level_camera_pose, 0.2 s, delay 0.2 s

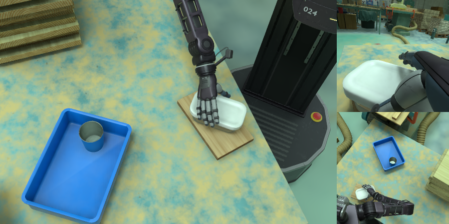R 219 1101 664, 52 78 -34, -31 -20 -93, 81, tips 23 -15 101, 20 110 92, 2 115 98, -13 115 89, -33 103 72. Camera 1719, 4 86 51, 100 -5 0
R555775416552578466469480407081t500500500i500500500m500500500r500500500l500500500

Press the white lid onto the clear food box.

R555772416552578466468481407081l502501501
